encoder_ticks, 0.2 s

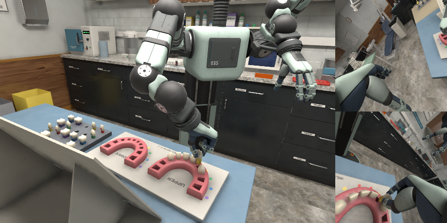R joints 114 13 -18 70 -67 -43 -71, 514 -227 82, 0 -1 -100, -16 99 -1, 3, tips 13 28 104, 13 49 105, 5 38 53, -9 36 47. L joints 145 10 55 118 54 -2 12, 472 45 230, 0 0 -100, -100 0 0, 81, tips 13 10 103, 18 -89 104, 3 -89 105, -11 -90 102. Torso joints 754. Base. Camera 933 -408 395, -90 19 -39, 20 98 2
3350,2192,1839,2843,1289,1563,1236,3,13,28,104,13,49,105,5,38,53,-9,36,47,3699,2167,2676,3386,2668,2022,2188,81,13,10,103,18,-89,104,3,-89,105,-11,-90,102,754,0,0,2048

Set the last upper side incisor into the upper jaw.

3341,2192,1840,2839,1292,1568,1232,0,15,40,99,15,36,100,5,38,53,-9,36,47,3698,2167,2676,3385,2668,2022,2187,81,13,10,103,18,-89,104,3,-89,105,-11,-90,102,754,0,0,2048
